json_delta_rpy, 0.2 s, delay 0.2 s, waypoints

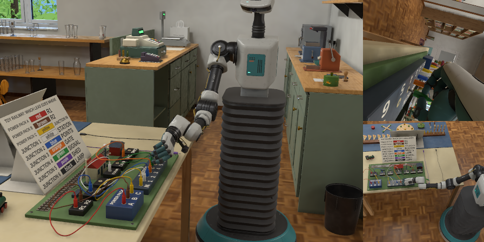R 723 -368 826, 51 -73 -45, 82 57 0, 1, tips 19 35 106, 19 56 107, 6 45 62, -10 43 55, -22 42 50. Base. Camera 2232 41 1416, -95 -18 -26, -19 98 2

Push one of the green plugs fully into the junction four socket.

{"arm": {"position": {"x": -0.7, "y": 0.7, "z": -0.7}, "grip": 0.00, "thumb": {"thumb_x": 0.4, "thumb_y": 7.2, "thumb_z": -3.4}, "index": {"index_x": 1.7, "index_y": -8.3, "index_z": -5.3}, "middle": {"middle_x": 0.0, "middle_y": 0.0, "middle_z": 0.7}, "ring": {"ring_x": -0.3, "ring_y": -0.4, "ring_z": 0.4}, "little": {"little_x": 0.5, "little_y": 0.0, "little_z": 0.6}}, "base": {"forward": 0.2, "left": 0.1, "turn_left": 0.0}}
